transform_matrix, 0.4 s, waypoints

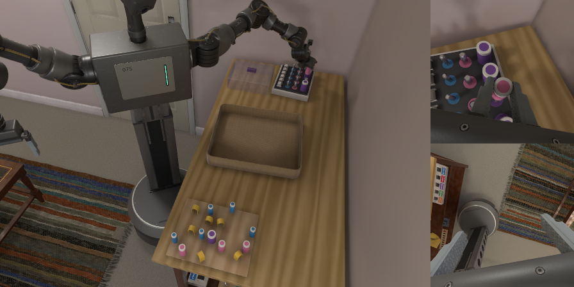R 431 -423 472, 0 0 -100, 0 -100 0, 110. L -104 911 166, -29 60 -75, 90 43 0, 25. Base. Camera 1154 -26 1194, -63 19 -75, 29 96 1
right matrix: 1.000 0.002 0.000 0.431 0.002 -1.000 -0.003 -0.423 0.000 0.003 -1.000 0.472; gripper: 0.110
left matrix: -0.322 0.901 -0.290 -0.104 0.673 0.433 0.600 0.911 0.666 -0.002 -0.746 0.166; gripper: 0.025
base: 0.000 0.000 0.000

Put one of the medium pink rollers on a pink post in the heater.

left matrix: -0.505 0.734 -0.454 -0.218 0.547 0.679 0.490 0.938 0.668 -0.001 -0.744 0.159; gripper: 0.019
